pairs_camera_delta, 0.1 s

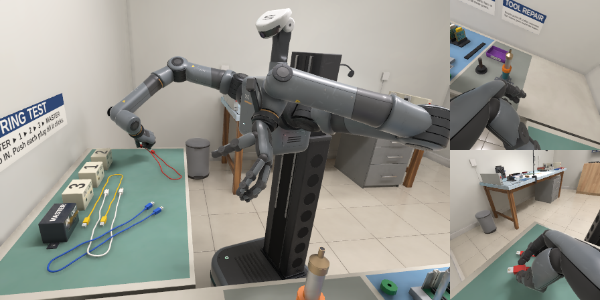R -390 -23 1237, -48 54 69, 81 -2 58, 1, tips 16 34 123, 25 58 125, 6 44 68, -13 41 61. L 10 48 581, -79 61 4, -49 -68 55, 96, tips 17 13 122, 29 -106 123, 6 -107 125, -18 -107 121. Base. Camera 506, 5 -93 -36

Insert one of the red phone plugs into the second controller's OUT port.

R: position x=-6 y=-6 z=-19 rotation rx=+0.4 ry=-7.9 rz=-3.1 grip=-1 thumb thumb_x=+1 thumb_y=+4 thumb_z=-1 index index_x=+0 index_y=-5 index_z=-1 middle middle_x=+0 middle_y=+0 middle_z=+0 ring ring_x=+0 ring_y=+0 ring_z=+0 | L: position x=+0 y=+0 z=+0 | base forward=+0 left=+0 turn_left=+0.0
